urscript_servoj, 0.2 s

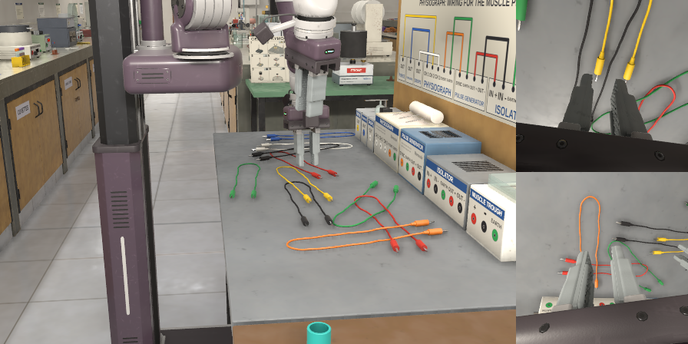R joints 60 21 19 105 7 45 -90, 241 -471 1047, -1 20 -98, -40 90 18, 24. L joints -58 49 24 84 7 17 -32, 288 -186 874, 2 -9 -100, 99 13 1, 24. Torso joints 798. Base. Camera 72 -1463 1217, 8 96 -28, 100 -8 -1
servoj([1.0540, 0.3704, 0.3263, 1.8287, 0.1222, 0.7938, -1.5626]) # right
rq_move(190) # right
servoj([-1.0039, 0.8615, 0.4266, 1.4728, 0.1220, 0.2896, -0.5511]) # left
rq_move(191) # left
set_torso([0.798])
set_base([0.000, 0.000, 0.0000])

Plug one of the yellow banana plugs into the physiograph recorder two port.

servoj([1.0540, 0.3704, 0.3263, 1.8288, 0.1230, 0.7946, -1.5632]) # right
servoj([-1.0196, 0.8768, 0.4212, 1.4521, 0.1303, 0.2960, -0.5600]) # left
set_base([0.000, 0.000, -0.0004])
